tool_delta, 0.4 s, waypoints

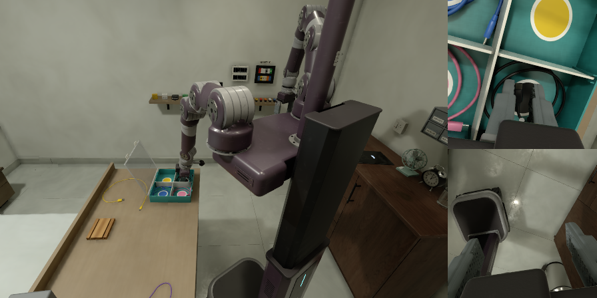R 344 458 1128, 0 100 0, 81 0 59, 94. L -197 788 942, -22 95 23, -14 -26 95, 19. Base. Camera 815, 2 53 85, 100 -4 0

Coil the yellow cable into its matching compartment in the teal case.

R500500500500500500500 L500500498500500500505 B500500500
